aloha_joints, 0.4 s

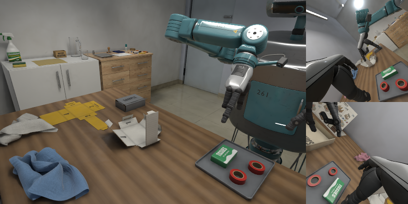R joints 124 24 -93 123 71 -88 96, 470 -34 170, 0 0 -100, 100 6 0, 71, tips 15 -11 123, 15 105 124, 6 44 74. L joints 103 67 -84 111 135 -40 -48, 510 150 192, 14 -47 -87, -26 83 -49, 52, tips 15 -1 124, 15 -92 125, 6 -44 74. Torso joints 188. Base. Camera 974 148 408, -64 -65 -40, -73 69 3
[1.802, 1.168, -1.473, 1.941, 2.351, -0.691, -0.836, 0.54, 0.015, -0.001, 0.124, 0.015, -0.092, 0.125, 0.006, -0.044, 0.074, 2.160, 0.411, -1.618, 2.139, 1.246, -1.539, 1.683, 0.74, 0.015, -0.011, 0.123, 0.015, 0.105, 0.124, 0.006, 0.044, 0.074, 0.188, 0.000, 0.000, 0.000]

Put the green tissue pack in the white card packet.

[1.801, 1.166, -1.474, 1.939, 2.351, -0.692, -0.836, 0.54, 0.016, -0.001, 0.124, 0.015, -0.092, 0.125, 0.006, -0.043, 0.074, 2.129, 0.406, -1.643, 2.149, 1.202, -1.529, 1.704, 0.73, 0.015, -0.011, 0.123, 0.015, 0.105, 0.124, 0.006, 0.044, 0.074, 0.188, 0.000, 0.000, 0.000]
